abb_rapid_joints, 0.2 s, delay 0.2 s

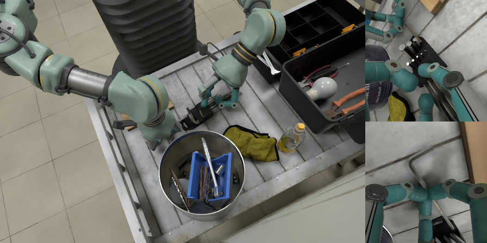R joints 82 23 -99 72 -117 95 70, 558 -147 3, -11 1 -99, -63 77 8, 0, tips 0 -6 133, 9 6 133, -6 2 133. L joints 38 15 -30 88 -141 96 169, 542 -4 34, 11 -75 -65, -93 15 -33, 12, tips 0 -4 145, 16 -10 108, -16 -10 109. Torso joints 206. Base. Camera 858 -147 643, -43 9 -90, 44 89 -12
T_ROB_R: MoveAbsJ [82.1,23.4,-99.3,71.9,-116.9,95.4,70.1], vmax, fine, tool0;
T_ROB_R: g_MoveTo 0.0;
T_ROB_R: Set_thumb [0.0,-6.4,132.7];
T_ROB_R: Set_index [9.3,5.7,132.9];
T_ROB_R: Set_middle [-6.3,2.1,132.5];
T_ROB_L: MoveAbsJ [38.2,14.9,-29.7,88.3,-140.6,96.3,169.4], vmax, fine, tool0;
T_ROB_L: g_MoveTo 11.8;
T_ROB_L: Set_thumb [0.0,-3.7,144.7];
T_ROB_L: Set_index [16.4,-9.6,108.5];
T_ROB_L: Set_middle [-16.3,-9.6,108.6];
Set_torso [206.5];
Set_base [0.0,0.0,0.0];

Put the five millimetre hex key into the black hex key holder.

T_ROB_R: MoveAbsJ [82.0,22.8,-99.3,71.5,-116.9,95.4,70.2], vmax, fine, tool0;
T_ROB_R: g_MoveTo 3.4;
T_ROB_R: Set_thumb [0.0,6.5,122.3];
T_ROB_R: Set_index [-9.1,-5.4,117.5];
T_ROB_R: Set_middle [10.1,-5.8,117.1];
T_ROB_L: MoveAbsJ [37.9,14.8,-30.0,87.4,-141.0,96.0,169.1], vmax, fine, tool0;
T_ROB_L: g_MoveTo 20.6;
T_ROB_L: Set_thumb [0.0,17.5,154.4];
T_ROB_L: Set_index [16.5,-10.3,108.3];
T_ROB_L: Set_middle [-16.2,-9.5,108.6];
Set_base [-0.1,-0.1,0.0];
